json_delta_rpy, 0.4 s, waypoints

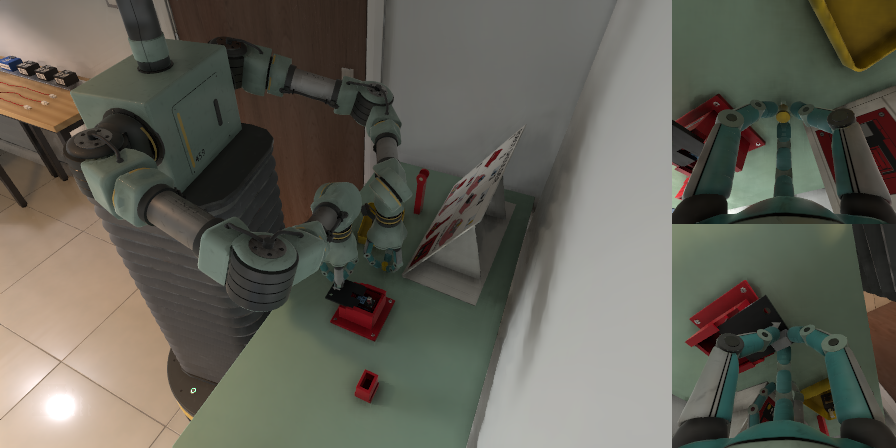R 411 -54 72, -3 -1 -100, -38 93 0, 13, tips 0 -14 146, 12 6 146, -13 8 146. L 500 54 42, 0 0 -100, 14 99 0, 19, tips 0 17 146, 15 -8 147, -15 -9 146. Base. Camera 639 -656 860, -26 68 -69, 94 33 -3

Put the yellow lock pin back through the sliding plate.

{"right": {"position": {"x": -0.1, "y": -0.2, "z": 0.1}, "grip": 0.00, "thumb": {"thumb_x": -1.0, "thumb_y": 6.9, "thumb_z": -2.9}, "index": {"index_x": -3.6, "index_y": -2.4, "index_z": -1.9}, "middle": {"middle_x": 7.0, "middle_y": -8.2, "middle_z": -4.4}}, "left": {"position": {"x": -0.2, "y": 0.1, "z": -6.0}, "rotation": {"roll": 0.0, "pitch": -0.1, "yaw": 0.0}, "grip": 0.00, "thumb": {"thumb_x": 0.0, "thumb_y": -5.0, "thumb_z": 0.0}, "index": {"index_x": -6.2, "index_y": 3.7, "index_z": -0.4}, "middle": {"middle_x": 4.9, "middle_y": 3.0, "middle_z": 0.0}}, "base": {"forward": 0.1, "left": 0.1, "turn_left": 0.0}}
